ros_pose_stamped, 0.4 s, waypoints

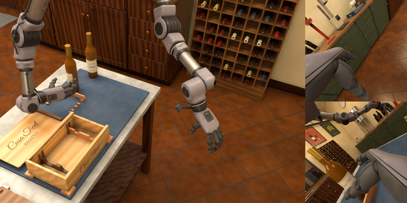R -90 -222 123, -61 79 -10, 79 61 8, 91, tips 15 -6 124, 25 100 126, 5 99 126, -16 100 122, -38 95 107. L 617 15 160, 0 0 -100, -100 0 0, 96, tips 15 12 123, 26 -105 124, 5 -106 125, -16 -106 122, -40 -102 103. Base. Camera 1088 -697 1115, -55 50 -68, 64 77 5
right_pose: {position: {x: -0.0902, y: -0.2216, z: 0.1232}, orientation: {x: -0.301, y: -0.678, z: -0.320, w: 0.589}}
right_gripper: {position: 0.0908}
right_thumb: {thumb_x: 0.0150, thumb_y: -0.0062, thumb_z: 0.1243}
right_index: {index_x: 0.0253, index_y: 0.0997, index_z: 0.1258}
right_middle: {middle_x: 0.0050, middle_y: 0.0994, middle_z: 0.1257}
right_ring: {ring_x: -0.0155, ring_y: 0.1001, ring_z: 0.1220}
right_little: {little_x: -0.0381, little_y: 0.0946, little_z: 0.1068}
left_pose: {position: {x: 0.6173, y: 0.0149, z: 0.1600}, orientation: {x: -0.707, y: 0.707, z: 0.000, w: 0.000}}
left_gripper: {position: 0.0960}
left_thumb: {thumb_x: 0.0150, thumb_y: 0.0120, thumb_z: 0.1231}
left_index: {index_x: 0.0259, index_y: -0.1054, index_z: 0.1244}
left_middle: {middle_x: 0.0050, middle_y: -0.1062, middle_z: 0.1253}
left_ring: {ring_x: -0.0161, ring_y: -0.1063, ring_z: 0.1217}
left_little: {little_x: -0.0397, little_y: -0.1020, little_z: 0.1032}
base: {forward: 0.0000, left: 0.0000, turn_left: 0.000}

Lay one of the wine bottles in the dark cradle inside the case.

right_pose: {position: {x: -0.0945, y: -0.2139, z: 0.1188}, orientation: {x: -0.325, y: -0.629, z: -0.322, w: 0.629}}
right_gripper: {position: 0.0910}
right_thumb: {thumb_x: 0.0149, thumb_y: -0.0066, thumb_z: 0.1236}
right_index: {index_x: 0.0255, index_y: 0.0997, index_z: 0.1258}
right_middle: {middle_x: 0.0050, middle_y: 0.0996, middle_z: 0.1257}
right_ring: {ring_x: -0.0157, ring_y: 0.1002, ring_z: 0.1220}
right_little: {little_x: -0.0389, little_y: 0.0979, little_z: 0.1051}
left_pose: {position: {x: 0.6173, y: 0.0149, z: 0.1601}, orientation: {x: -0.707, y: 0.707, z: 0.000, w: 0.000}}
